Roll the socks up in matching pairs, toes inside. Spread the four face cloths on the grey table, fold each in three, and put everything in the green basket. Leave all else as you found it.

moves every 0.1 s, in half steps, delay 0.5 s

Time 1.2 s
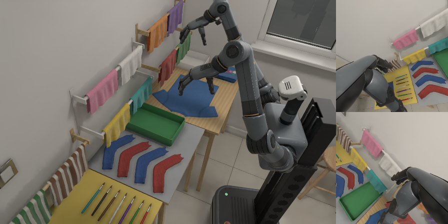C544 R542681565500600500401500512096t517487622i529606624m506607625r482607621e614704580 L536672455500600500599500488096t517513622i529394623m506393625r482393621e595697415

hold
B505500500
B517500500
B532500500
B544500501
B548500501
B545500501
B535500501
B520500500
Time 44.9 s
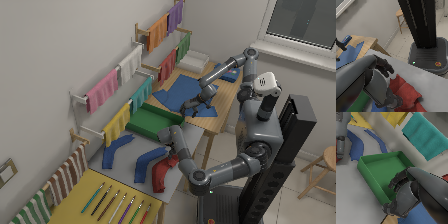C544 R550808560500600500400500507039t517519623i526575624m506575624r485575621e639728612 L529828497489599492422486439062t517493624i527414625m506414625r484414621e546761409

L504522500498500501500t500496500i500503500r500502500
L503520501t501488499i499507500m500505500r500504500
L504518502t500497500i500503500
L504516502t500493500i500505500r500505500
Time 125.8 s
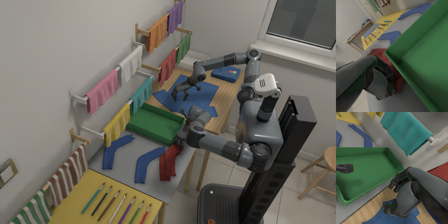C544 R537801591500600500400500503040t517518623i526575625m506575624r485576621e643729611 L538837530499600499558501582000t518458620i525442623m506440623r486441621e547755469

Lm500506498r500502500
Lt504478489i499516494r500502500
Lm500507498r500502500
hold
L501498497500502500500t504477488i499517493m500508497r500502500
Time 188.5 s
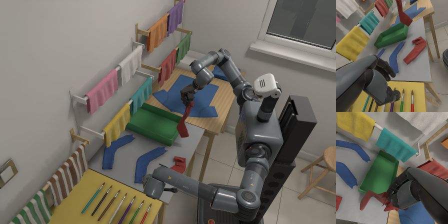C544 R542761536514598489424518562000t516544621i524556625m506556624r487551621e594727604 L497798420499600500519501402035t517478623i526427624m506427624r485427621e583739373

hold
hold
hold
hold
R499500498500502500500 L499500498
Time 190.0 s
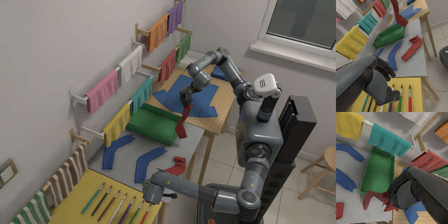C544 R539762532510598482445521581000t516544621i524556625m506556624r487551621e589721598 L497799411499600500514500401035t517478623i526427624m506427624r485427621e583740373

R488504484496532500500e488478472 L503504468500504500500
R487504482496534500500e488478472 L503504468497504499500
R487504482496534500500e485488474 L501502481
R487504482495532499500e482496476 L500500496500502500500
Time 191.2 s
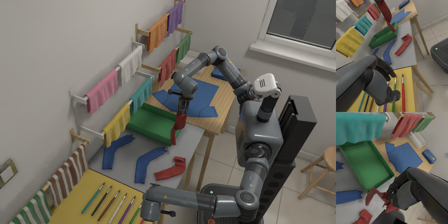C544 R531765520493595471513530595000t516545621i524556625m506556624r487551621e579712581 L498800398499600500507500400035t517478623i526427624m506427624r485427621e583741373

R488502479497532502500i498481491
R487502478498532501500
R487504478498534501500m500490495
R487504478499534503500e489498474
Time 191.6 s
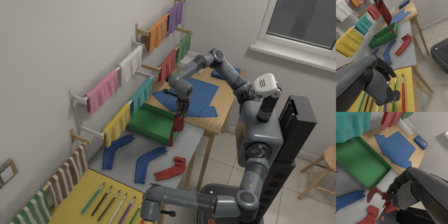C544 R528765515487595470536532587000t516545621i524555625m506556624r487551621e575713577 L498800398499600500507500400035t517478623i526427624m506427624r485427621e583741373

R486504476499532503500e491496473
R486502476499532503500
R484502477499532503500
R483502475498532504500
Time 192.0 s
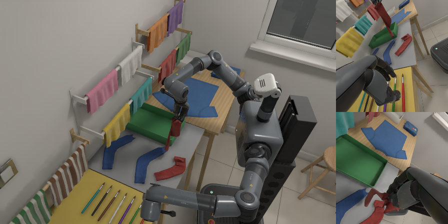C544 R525766510479594473557534575000t516545621i524555625m506556624r487550621e571714572 L498800398499600500507500400035t517478623i526427624m506427624r485427621e583741373

R483504475499534503500
R485504474499534503500
R485504474499532503500
R485504474498532501500
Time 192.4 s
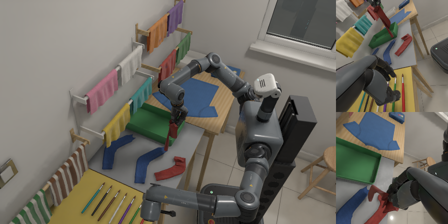C544 R521767505471593479573536558000t516545621i524556625m506556624r487550621e569714566 L498800398499600500507500400035t517478623i526427624m506427624r485427621e583741373

R485502474499532503500
R485502474499532503500
R484502472499532503500
R484504472498532504500
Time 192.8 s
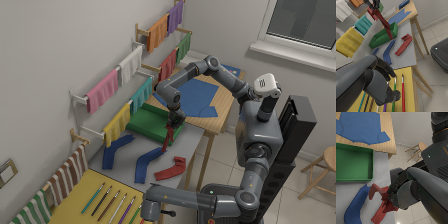C544 R517768499464593488586538535000t516545621i524556625m506556624r487550621e566715560 L498800398499600500507500400035t517478623i526427624m506427624r485427621e583741373

R482502473498532504500
R483502475499532503500
R485504474499532503500
R483502475499532503500
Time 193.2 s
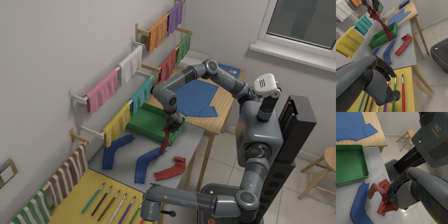C544 R514768494462592495591539515000t516545621i524556625m506556625r487550621e564717554 L498800398499600500507500400035t517478623i526427624m506427624r485427621e583741373

R483502475499532503500
R483502475499534503500
R483502475496534500500
R483502475494534497500
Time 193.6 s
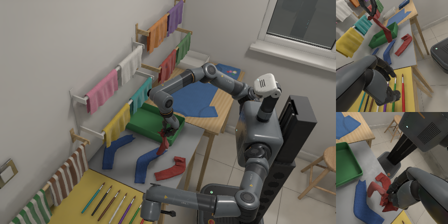C544 R510769489460591505591540492000t516545621i524555625m506556625r487550621e562719548 L498800398499600500507500400035t517478623i526427624m506427624r485427621e583741373

R484502477494534497500
R483504475494534497500
R483502475494534497500
R483502478494534497500
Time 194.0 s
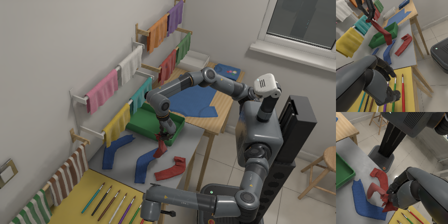C544 R506770483461591514585541468000t515545621i524555625m506556625r487550621e561722542 L498800398499600500507500400035t517478623i526427624m506427624r485427621e583741373

R483502478493534495500
R484502477493534495500
R483502475494536497500
R483502478494536497500
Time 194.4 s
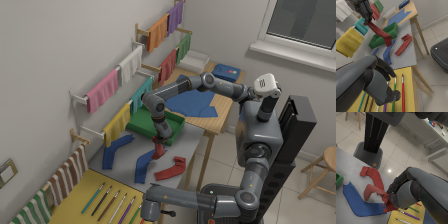C544 R502770477470593520573536442000t516545621i524555625m506556625r487550621e560726536 L498800398499600500507500400035t517478623i526427624m506427624r485427621e583741373

R483502478492534498500
R483502478494534497500
R483500478493534495500
R483502475493534495500
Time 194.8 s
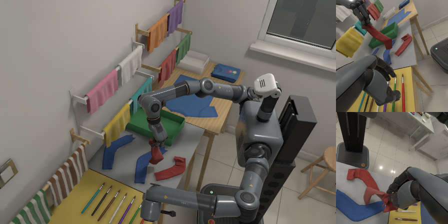C544 R499771472479595522556530423000t516545621i524555625m506556625r487550621e559731531 L498800398499600500507500400035t517478623i526427624m506427624r485427621e583741373

R483502478494536497500
R483502478494534497500e503514485
R484500480494534497500e504518479
R485500479494532497500e503524477
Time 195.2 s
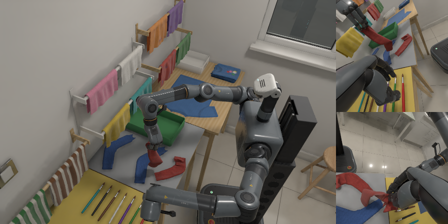C544 R496771468487597522537525411000t516545621i524555625m506556625r487550621e559736525 L498800398499600500507500400035t517478623i526427624m506427624r485427621e583741373

R490500487495520499500e502516483
R495500496498506501500e501506495
R498500501
hold
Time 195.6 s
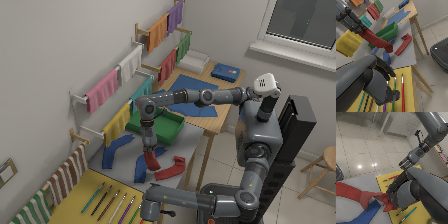C544 R493772463497598519513520403000t516546621i524555625m506556625r487550621e559740520 L498800398499600500507500400035t517478623i526427624m506427624r485427621e583741373

hold
hold
hold
hold
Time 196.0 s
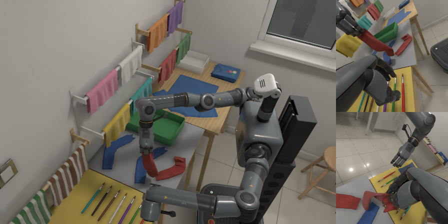C544 R491772460500599517501517401000t516546621i524555625m506556625r487550621e560742518 L498800397499600500507500400035t517478623i526427624m506427624r485427621e583741373

hold
hold
hold
hold
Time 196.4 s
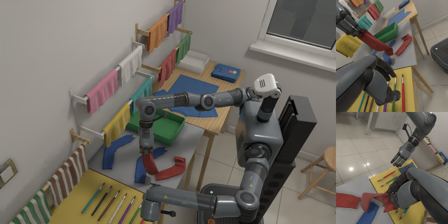C544 R491772460500599517501517401000t516546621i524555625m506556625r487550621e560742518 L498800397499600500507500400035t517478623i526427624m506427624r485427621e583741373

hold
hold
hold
hold
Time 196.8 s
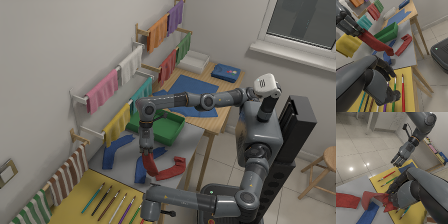C544 R491772460500599517501517401000t516546621i524555625m506556625r487550621e560742518 L498800398499600500507500400035t517478623i526427624m506427624r485427621e583741373

hold
hold
hold
hold
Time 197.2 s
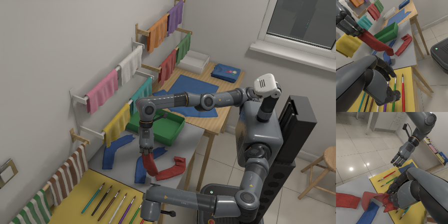C544 R491772460500599517501517401000t516546621i524555625m506556625r487550621e560742518 L498800398499600500507500400035t517478623i526427624m506427624r485427621e583741373

hold
hold
hold
hold
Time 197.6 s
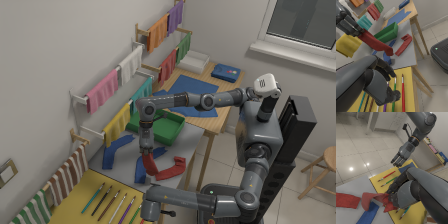C544 R491772460500599517501517401000t516546621i524555625m506556625r487550621e560742518 L498800398499600500507500400035t517478623i526427624m506427624r485427621e583741373

hold
hold
hold
hold
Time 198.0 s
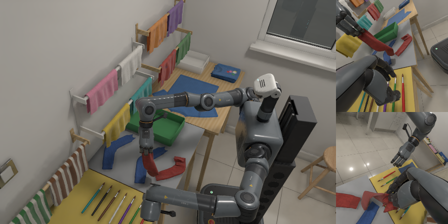C544 R491772460500599517501517401000t516546621i524555625m506556625r487550621e560742518 L498800398499600500507500400035t517478623i526427624m506427624r485427621e583741373

hold
hold
hold
hold
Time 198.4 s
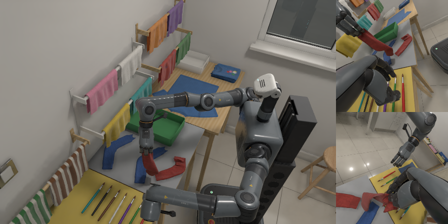C544 R491772460500599517501517401000t516546621i524555625m506556625r487550621e560742518 L498800398499600500507500400035t517478623i526427624m506427624r485427621e583741373

hold
hold
hold
hold
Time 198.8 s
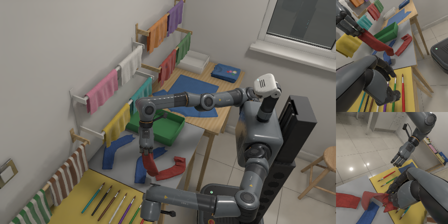C544 R491772460500599517501517401000t516546621i524555625m506556625r487550621e560742518 L498800398499600500507500400035t517478623i526427624m506427624r485427621e583741373

hold
hold
hold
hold
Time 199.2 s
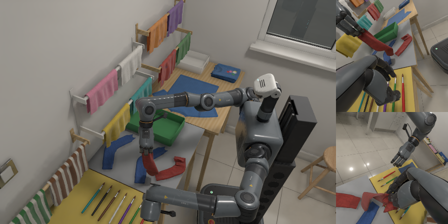C544 R491772460500599517501517401000t516546621i524555625m506556625r487550621e560742518 L498800398499600500507500400035t517478623i526427624m506427624r485427621e583741373

hold
hold
hold
hold
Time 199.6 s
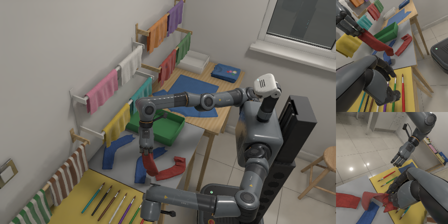C544 R491772460500599517501517401000t516546621i524555625m506556625r487550621e560742518 L498800398499600500507500400035t517478623i526427624m506427624r485427621e583741373

hold
hold
hold
hold
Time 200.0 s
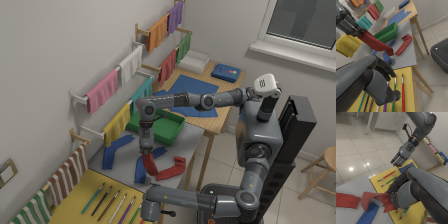C544 R491772460500599517501517401000t516546621i524555625m506556625r487550621e560742518 L498800398499600500507500400035t517478623i526427624m506427624r485427621e583741373

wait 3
R502510503501504497500e496482521
R507514500e491468540
R510510497e496468544
R511510496499502503500e494476538
R512512497499504503500
R515516498500502500500
R520520502502490499500
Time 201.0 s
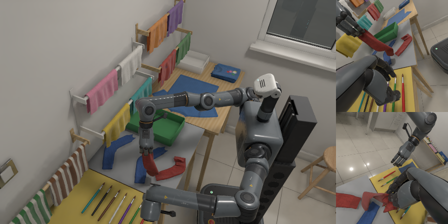C544 R491774460501598518500518402000t516546621i524555625m506556625r487550621e559739523 L498800397499600500507500400035t517478623i526427624m506427624r485427621e583741373

R524524505504478500500
R527526510507472500500
R530528512507470500500
R529526513507472500500
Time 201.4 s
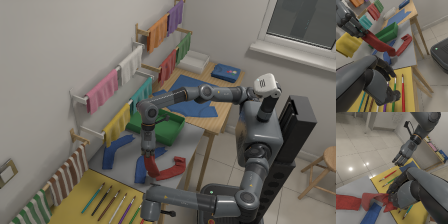C544 R495777460500598518498518402000t516546621i524555625m506556625r487550621e558734530 L498800398499600500507500400035t517478623i526427624m506427624r485427621e583741373

R526522513507472500500
R522516510505470501500
R518510508505470501500
R516506507505470504500
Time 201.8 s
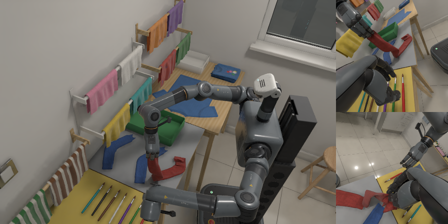C544 R499782461497598521514522403000t516546621i524555625m506556625r487550621e557734534 L498800397499600500507500400035t517478623i526427624m506427624r485427621e583741373

R515506505504470502500
R515504505504468502500
R513504506504468502500
R513504506504468502500
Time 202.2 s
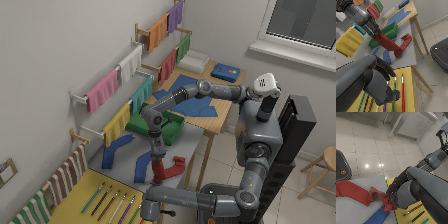C544 R505786464489596525538527411000t515546621i524555625m506556625r487550621e557734535 L498800398499600500507500400035t517478623i526427624m506427624r485427621e583741373

R512504505504470502500
R512504505504470502500
R512504505504470502500
R511504507504470502500
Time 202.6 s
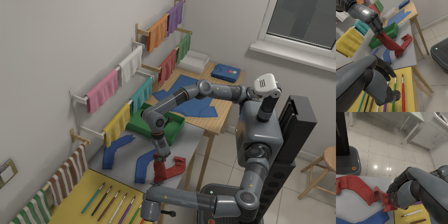C544 R508787465481595523557530424000t515546621i524555625m506556625r487550621e557734535 L498800398499600500507500400035t517478623i526427624m506427624r485427621e583741373

R511504507504468502500
R513504506505468504500
R513506506504470502500
R511506507502468499500
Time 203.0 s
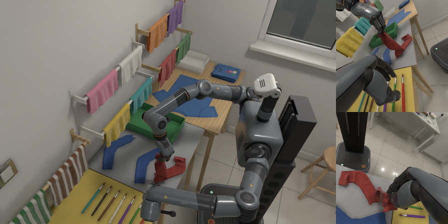C544 R510788466474594521571533438000t515546621i524555625m506556625r487550621e557733534 L498800398499600500507500400035t517478623i526427624m506427624r485427621e583741373

R512506509500466496500
R512506509499468494500
R512506509500468493500e502494496
R512506509500466493500
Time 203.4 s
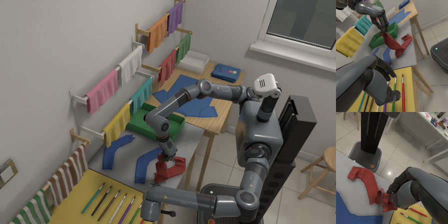C544 R512790467467593516584537460000t515546621i524555625m506556625r487550621e558732534 L498800397499600500507500400035t517478623i526427624m506427624r485427621e583741373

R514506508501466495500
R513508511500466493500
R511506512500466493500
R512508509499466494500
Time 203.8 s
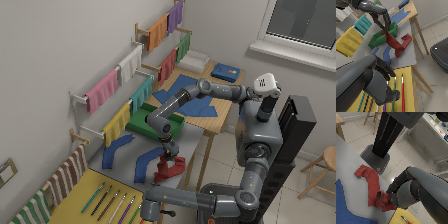C544 R515791469468594507593533483000t515546621i524555625m506557625r487550621e558732534 L498800398499600500507500400035t517478623i526427624m506427624r485427621e583741373

R514508508499468494500
R513508511501466495500
R510506510501468495500
R507504505500482496500
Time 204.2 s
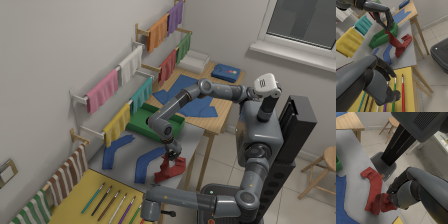C544 R517793471471596500596529505000t515546621i524554625m506557625r487550621e558732534 L498800397499600500507500400035t517478623i526427624m506427624r485427621e583741373

hold
R500500500500500500500
hold
hold
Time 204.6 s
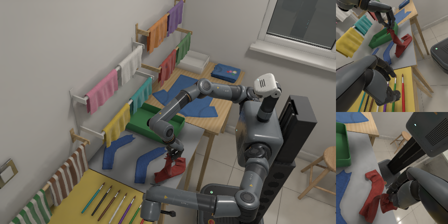C544 R520794473477597492592524532000t515546621i524554625m506557625r487550621e557733535 L498800398499600500507500400035t517478623i526427624m506427624r485427621e583741373

hold
hold
hold
hold
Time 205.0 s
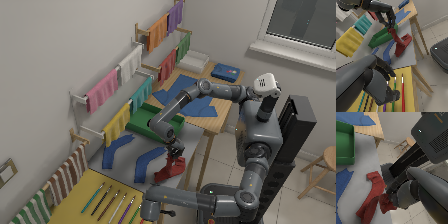C544 R521795473478597492591524534000t515546621i524554625m506557625r487550621e557733535 L498800398499600500507500400035t517478623i526427624m506427624r485427621e583741373

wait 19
R514500513502492499500
R527502523502486496500
R531504526501484495500
R528506525501486495500
R526510524503486494500
R523512524503484494500
R520514523505478493500
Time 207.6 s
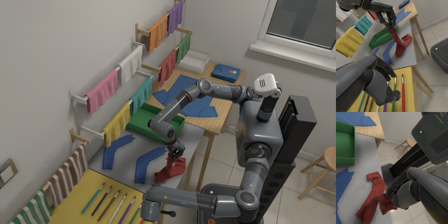C544 R523795475479597492590523538000t515546621i524554625m506557625r487550621e557731538 L498800397499600500507500400035t517478623i526427624m506427624r485427621e583741373

R517516522505472493500
R517520522507470492500
R516526520508470493500
R514530520508470493500
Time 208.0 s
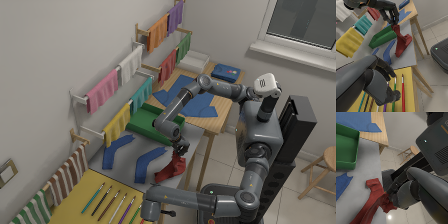C544 R529797480484598491586518548000t515546620i524554624m506557625r487550621e557730543 L498800398499600500507500400035t517478623i526427624m506427624r485427621e583741373

R511530519505472493500
R507518512502484496500
hold
hold
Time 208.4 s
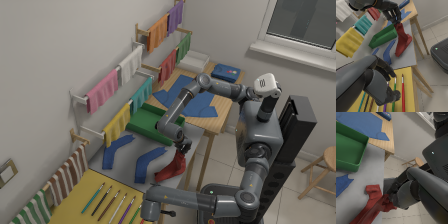C544 R534802486492599493573511568000t514546620i524554624m506557625r487550621e557731544 L498800398499600500507500400035t517478623i526427624m506427624r485427621e583741373

hold
hold
hold
hold
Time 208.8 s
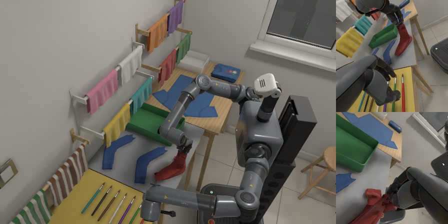C544 R535806488496600494563507577000t514546620i524554624m506557625r487550621e557732544 L498800398499600500507500400035t517478623i526427624m506427624r485427621e583741373

hold
R503508512503492498500e502496499
R504518523505486497500e502496503
R504520528505486497500
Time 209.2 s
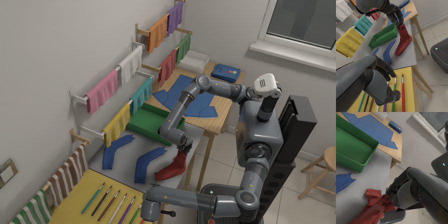C544 R535806488496600495563507577000t514546620i524554624m506557625r487550621e557732544 L498800398499600500507500400035t517478623i526427624m506427624r485427621e583741373

R506520527506486494500
R503522526507484496500
R502522524505484497500
R502522524505486497500
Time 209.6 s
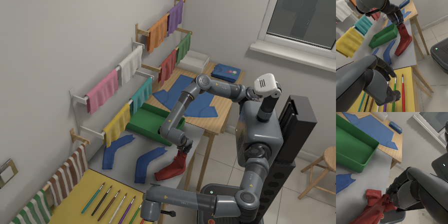C544 R536807490497600496560505579000t514546620i524554624m506557625r487550621e557732544 L498800397499600500507500400035t517478623i526427624m506427624r485427621e583741373

R502522524507486496500
R503524526510490494500
R502526524513492495500
R500528523513494495500e498506480
